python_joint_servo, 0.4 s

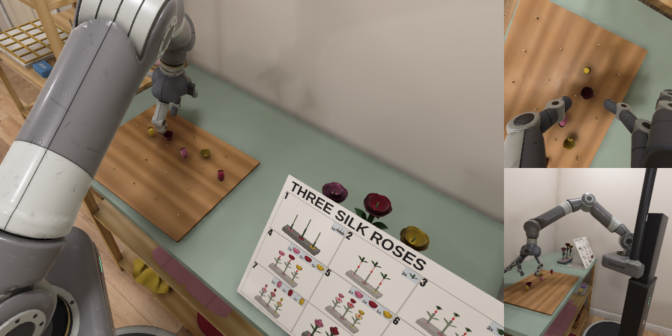R joints -31 49 32 84 -32 60 -2, 404 542 94, -15 14 -98, 65 76 1, 56, tips 0 -41 176, 30 122 159, 0 39 178, -30 125 157. Torso joints 766. Camera 268 -271 764, 31 60 -74, 91 -42 3
arm.servo_j([-0.545, 0.859, 0.566, 1.464, -0.552, 1.045, -0.043])
arm.gripper.move(0.056)
arm.move_thumb(0.000, -0.041, 0.176)
arm.move_index(0.030, 0.122, 0.159)
arm.move_middle(0.000, 0.039, 0.178)
arm.move_ring(-0.030, 0.125, 0.157)
torso.move(0.766)

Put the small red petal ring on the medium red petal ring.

arm.servo_j([-0.560, 0.871, 0.563, 1.470, -0.549, 1.015, -0.020])
arm.gripper.move(0.057)
arm.move_thumb(0.000, -0.041, 0.175)
arm.move_index(0.030, 0.126, 0.156)
arm.move_ring(-0.030, 0.124, 0.157)
